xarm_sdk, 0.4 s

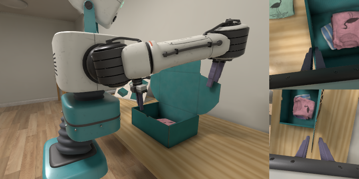R 589 -194 295, -1 19 -98, 100 3 -1, 34. L 412 164 100, 16 0 -99, 3 -100 0, 9. Base. Camera -89 -558 405, 52 83 -20, 85 -53 0
right.set_servo_cartesian([589.4, -193.8, 295.5, -179.5, -11.1, 91.4])
right.set_gripper_position(224)
left.set_servo_cartesian([412.2, 164.4, 100.0, -180.0, -9.2, 1.6])
left.set_gripper_position(61)
base.move(0.0, 0.0, 0.0)

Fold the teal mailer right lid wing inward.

right.set_servo_cartesian([589.3, -193.9, 295.7, -179.5, -11.2, 91.4])
right.set_gripper_position(180)
left.set_servo_cartesian([412.1, 164.3, 100.4, -180.0, -9.1, 1.5])
left.set_gripper_position(44)
base.move(-0.1, 0.0, 0.0)
